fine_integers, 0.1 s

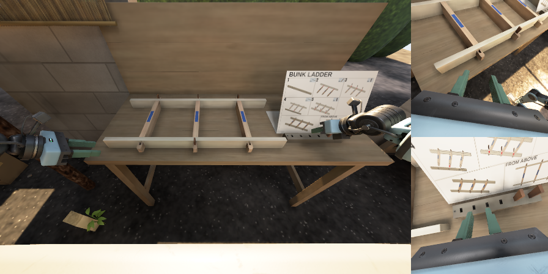R 602 -496 103, 59 0 -81, 0 -100 0, 28. L 476 394 144, 49 -51 -71, -71 -70 1, 46. Base. Head 0 48. Camera 184 0 530, 67 0 -74, 0 -100 0
60222,-49596,10305,29817,-4,9766,2800,47630,39397,14407,24508,-10198,10067,4569,0,0,0,-18,8387

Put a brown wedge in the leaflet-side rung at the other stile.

60658,-55020,9881,29911,-17,9512,2800,47614,39408,14335,24511,-10198,10056,4569,19,0,0,-31,8390
